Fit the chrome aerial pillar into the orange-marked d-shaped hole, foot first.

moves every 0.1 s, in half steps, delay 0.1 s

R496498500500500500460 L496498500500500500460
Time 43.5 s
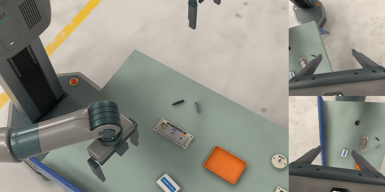C560 R465786359500600500566500575128e382738354 L535788493500600500565500576128e505733572

R507510505500508500460 L495508489500502500460
R522526511500520500460 L494522470500504500460
R543552521500536500460 L493544442500510500460
R560574529500550500460 L492564418500514500460
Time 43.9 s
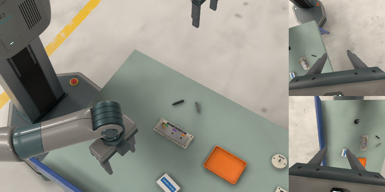C560 R467788360500600500570500571064e383738354 L535790490500600500566500575072e506733571

R571588536500560500473 L490578401500518500473
R575592539500562498500 L487582393500520498500
R573588537500562498500 L486580389500522498500e524520398
R569584536500560498500 L484576387498524498500e521520391
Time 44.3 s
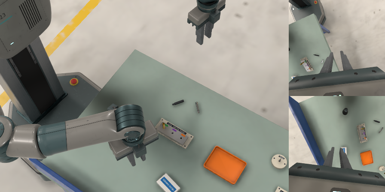C560 R481804366499600500591501541023e396747362 L533805472499600501575500567030e511737554

R565580534500558498500 L486574385498526498500
R560578531498558498500 L486574383498528500500
R558572529498558498500 L487574381498532500500
R556570525498560498500 L487572381498536498500
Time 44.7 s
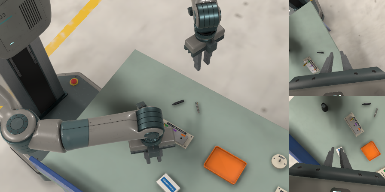C560 R490816371499600501599501512023e404752369 L532816455499600501583500556030e513739540

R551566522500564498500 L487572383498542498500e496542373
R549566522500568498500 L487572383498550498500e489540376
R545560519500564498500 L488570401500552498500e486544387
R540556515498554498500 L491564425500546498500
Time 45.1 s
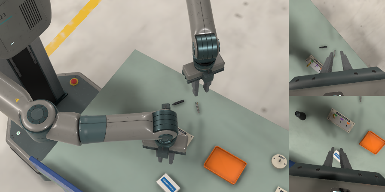C560 R500828375499600501597501475023e413758379 L530828436499600500594501534030e513746520

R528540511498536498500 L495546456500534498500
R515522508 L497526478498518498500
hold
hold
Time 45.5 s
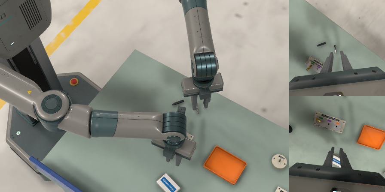C560 R505835376500600500590500456023e420762390 L529836428500600500599500516030e511752510

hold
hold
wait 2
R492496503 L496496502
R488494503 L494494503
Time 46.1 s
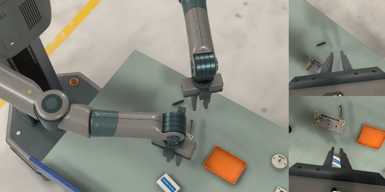C560 R505835376500600500590500456023e420762390 L529836428500600500599500516030e511752510

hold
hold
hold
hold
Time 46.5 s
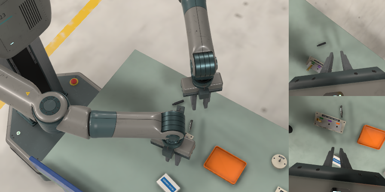C560 R504834377500600500590500456023e419762388 L529836428500600500599500516030e511751510

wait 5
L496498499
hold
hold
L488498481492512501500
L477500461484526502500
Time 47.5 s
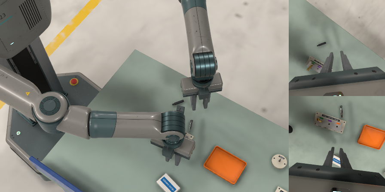C560 R504834377500600500590500456023e419762388 L529836428500600500599500516030e511751510

L461502432474544501500
L453504415468552500490e498524486
L456514421470550500500e496530486
L466522440476538499500
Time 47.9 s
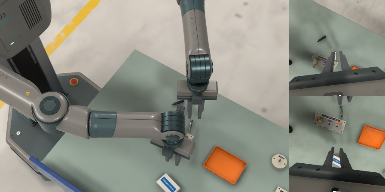C560 R504834377500600500590500456023e419762388 L523837417497599486600502492020e511754510

L479532464484524500500
L490534481
L495530491
L495522493
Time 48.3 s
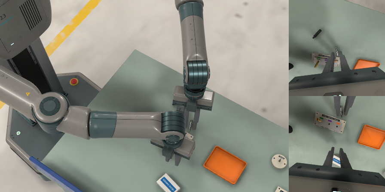C560 R504834377500600500590500456023e419762388 L520843411495597478598500478020e511760508

L496514497
hold
hold
L498502500500500498495
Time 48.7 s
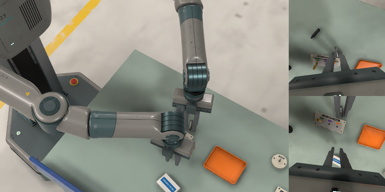C560 R504834377500600500590500456023e419762388 L520844410495597478598500478020e511761508

hold
hold
hold
L498502500500500500485
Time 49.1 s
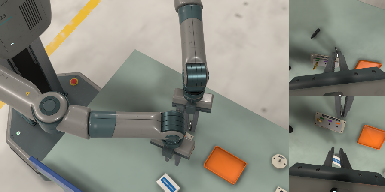C560 R504834377500600500590500456023e419762388 L520844410495597478598500478015e511761508

hold
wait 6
R496498499
hold
hold
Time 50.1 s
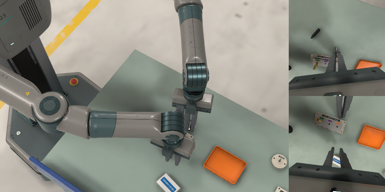C560 R504834376500600500590500456023e419762388 L520844410495597478598500478008e511761508

hold
R478488499496508499500 L502486502503492506500
R457476495492514497500 L504468503503484512500
R432462490487524496500 L513446504506472517500
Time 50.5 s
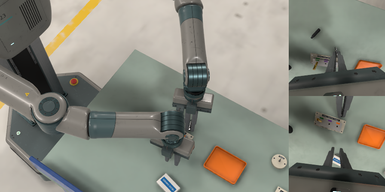C560 R503834376500600499589499455023e419762387 L521844411494597478598502480008e511761508

R416454488485530494500 L519428506509466521500
R406448491481538492500 L527418509513458527500
R407442495474548489500 L533402508519446536500e486466449
R420444506468560484500 L526390501524434543500e475462427
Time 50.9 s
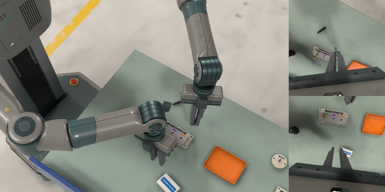C560 R489825374504599486577488438023e402757367 L525831412483597482598518505008e510756505

R456454522463570476500 L499386488532424548500e462460402
R499472538462574470500 L467392474538420550500e451470379
R540488549464572468500 L439402461542424547500e440472372
R563498555468562470500 L424418457541434541500
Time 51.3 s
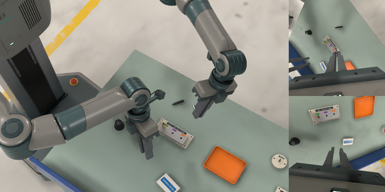C560 R486820379508593463544464418023e403752368 L523813408463592489578538550008e504750489

R564504548477542477500 L423436461530454529500
R551502540486524486500 L434452470518474516500
R529500523493510493500 L456470483
R512500513
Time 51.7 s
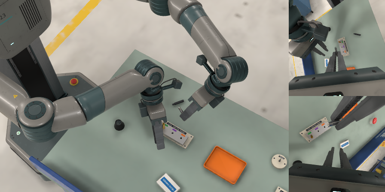C560 R495820386509587452523452416023e414753380 L513804402453588493560538570008e499747480

hold
hold
L496498500
hold
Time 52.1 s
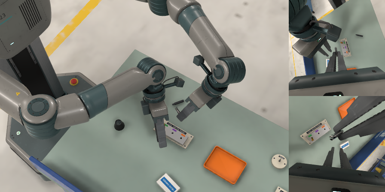C560 R496821386509587452523451416023e414753380 L512804402453588493560538570008e499746480

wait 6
L494498503
hold
hold
hold
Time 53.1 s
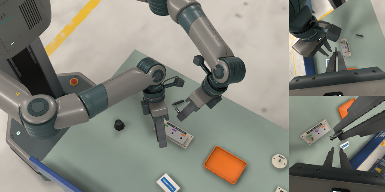C560 R496821386509587452523451416023e414753380 L512804402453588493560538570008e499746480

R490488503496480500500 L483500506506494503500
R483478506488456501500 L469502510511486507500
R469462512478426505500 L450504516520478512500
R456448520469408508500 L434504518524472513500
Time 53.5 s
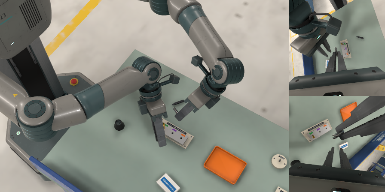C560 R495819387515585450535448422023e412752378 L509804403451587494556537574008e499747481

R447436529461398511500 L426504521528468517500
R442428537453396514500 L424506520530468516500
R439422548445398515500 L430506517532466516500e502510502
R441418558439402514500 L433506512534468516500
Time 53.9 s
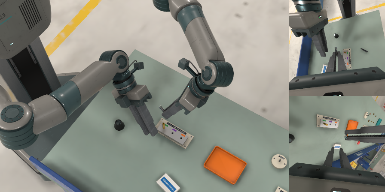C560 R486807393544573448574438475023e400738367 L497806406444583499537526589008e502749486

R444420567431406513500 L438504508536466516500
R450428571427412513500 L442504503536468516500
R465450561435428510500 L450504502532472512500
R483474544449446508500 L460504501525478509500
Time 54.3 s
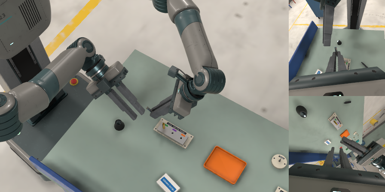C560 R478796402564558450576444532023e397726367 L488806407438578504520511597008e502749485

R503500524468470504500 L474500499515488506500
R515518510484486502500
R520526502
R522528497
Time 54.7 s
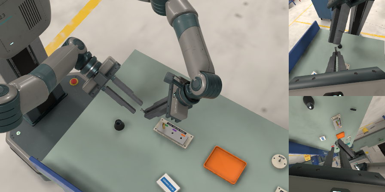C560 R479796406572551452569454555023e398721371 L485807407435575506512503599008e501751483

R518524498
R514518498500500500477
R506512499 L496498502
R502506500
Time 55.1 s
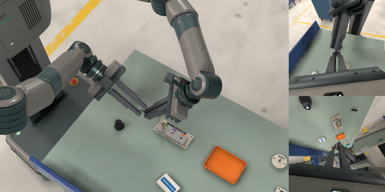C560 R482800406572551452570454555009e400725371 L485807407435576506512503599008e501751483

hold
hold
hold
L494494501500500500510
hold
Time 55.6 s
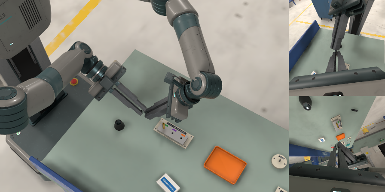C560 R482801406572551452570454555008e401725372 L485807407435576506512503599012e501751484

hold
hold
R496494500 L506494501
R492490503 L522486499
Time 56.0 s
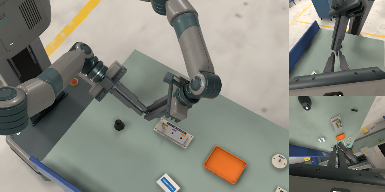C560 R482801406572551452569454555008e401726371 L484807407435576506512502599018e501750484

R496494500500498502500 L542488495494502497500
R506506497499494508500 L555498489483508490500
R523522491496490517500 L574518483469516480500
R541536487495484525500 L598534474456526469500e495500489
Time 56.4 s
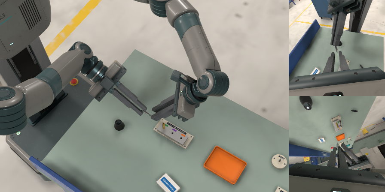C560 R482801405571553454570456557008e400725371 L492806405437578503514507599018e500750482

R557544485494478531500 L617544467449534462500e492502487
R565550484494474533500 L627548466446538454500
R568552483492470535500 L627550466447540450500
R571554485493468537500 L623550469451542448500
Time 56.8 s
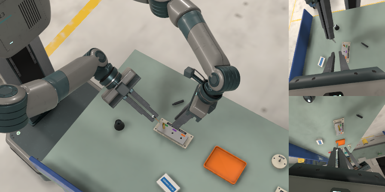C560 R493810402565564460568472568008e402724373 L513814399456589488540531586018e500750482

R573552487495464539500 L613548472455542445500
R573552489495462541500 L604546477459544443500
R569552489497458541500 L591542483462544440500
R562552494497452541500 L577538486466544438500
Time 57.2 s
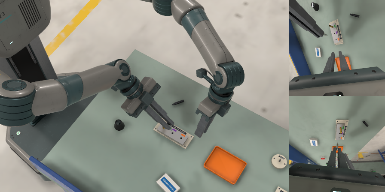C560 R506819400556578471557490582008e407725378 L531822395480594473569533565018e503753488

R552548498498454536500 L565534490471538443500e527510557
R536546498499462528500 L554532493478530456500e517510538
R520538500500474518500 L540524495486518471500
R508524499 L522514497494510485500
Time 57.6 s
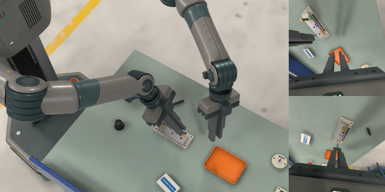C560 R513828399546587482538499592008e412731381 L542829394499593462587519546018e507755496

hold
hold
R496498502500498500500
hold
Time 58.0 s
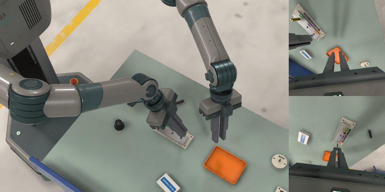C560 R514829399545588483536500593008e412733381 L543829393501592462588517544018e507755497

hold
hold
L496496500
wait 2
L498494500
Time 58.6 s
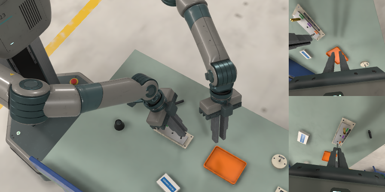C560 R514829399545588484535500594008e412733381 L543829393501592462588517545018e507755497

hold
hold
hold
hold
L496498500
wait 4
L496498500
hold
hold
R496502499498504500500 L496498500
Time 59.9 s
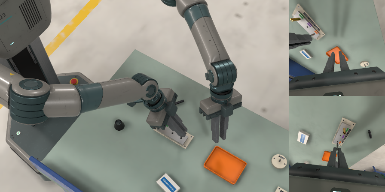C560 R514829399545588484535500594008e412733381 L543829393501592462588517545018e507755496

R496508499498508502500
R496510499
R496508499
R496506499500502500500
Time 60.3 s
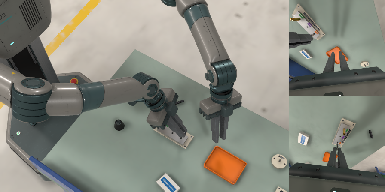C560 R514831399543588482538501592008e413733383 L543829393501592462588517545018e507755496

R496504499
R496504499
R498502500
R496504500
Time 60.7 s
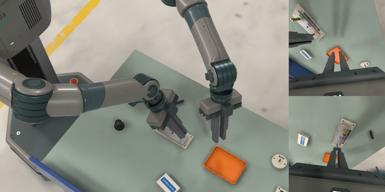C560 R514832399544588482538500592008e413734383 L543829393501592462588517545018e507755496

R496504499
hold
hold
R496498500
hold
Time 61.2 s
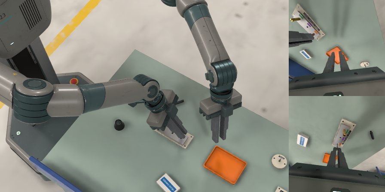C560 R514833399543588482539500592008e413735382 L543829393501592462588517545018e507755496

hold
R496502500
R496506500
R496510500
R498510498
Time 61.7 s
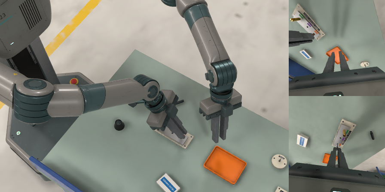C560 R514834399543588481539501592008e414735383 L543829393501592462588517545018e507755496

hold
hold
hold
hold
R496506500
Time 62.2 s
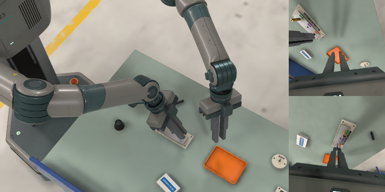C560 R514834399543588481539500592008e414736383 L543829393501592462588517545018e507755496

hold
L498498500
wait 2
R498502500
R498500500500500500520
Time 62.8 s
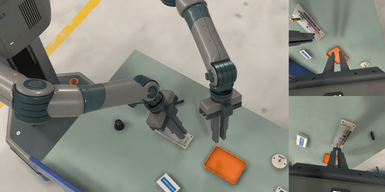C560 R514834399544588481539501592008e414735383 L543829393501592462588517545018e507755496

hold
R498498500 L498498500
hold
R494492501 L496496500
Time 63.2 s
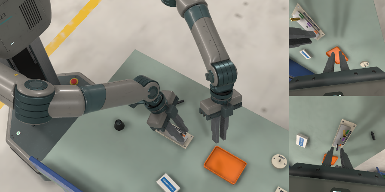C560 R514834399544588481539501592028e414736383 L543829393501592462588517545018e507755496

R490480501
R482462504
R473434509e483452494
R464412515e475434493
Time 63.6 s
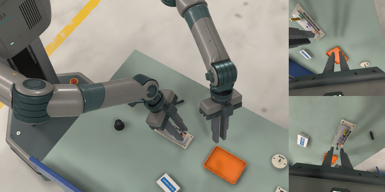C560 R513832399544588481539501592028e413734382 L543829393501592462588517545018e507755496

R462402517e471430494
R464408515e471438494
R473438509
R485468506
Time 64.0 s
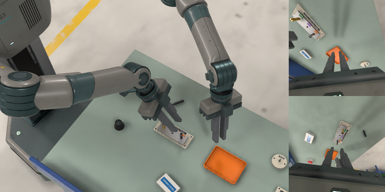C560 R507816402544588481539500592028e407719381 L543829393501592462588517545018e507755496

R492490501
hold
hold
hold
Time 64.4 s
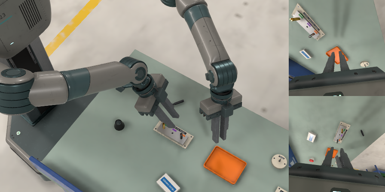C560 R506813402544588481539501592028e406719381 L543829393501592462588517545018e507755496

hold
hold
R498498500 L496496502
hold
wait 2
